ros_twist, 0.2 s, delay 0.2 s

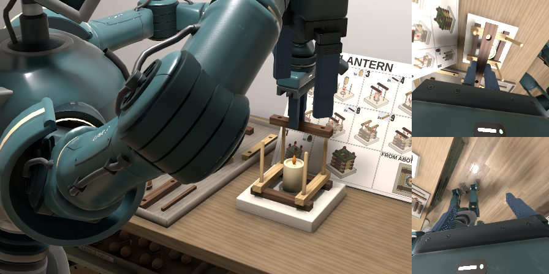R 312 -279 507, 0 0 -100, 0 -100 0, 110. L 549 276 188, 0 0 -100, -74 -67 0, 19. Base. Camera 17 -953 799, 23 87 -44, 96 -26 -1

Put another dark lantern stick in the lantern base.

right_twist: {linear: {x: 0.000, y: 0.000, z: 0.000}, angular: {x: 0.00, y: 0.00, z: 0.00}}
right_gripper: {position: 0.110}
left_twist: {linear: {x: 0.042, y: 0.041, z: -0.013}, angular: {x: 0.00, y: 0.00, z: 0.00}}
left_gripper: {position: 0.000}
cmd_vel: {linear: {x: 0.000, y: 0.000}, angular: {z: 0.00}}
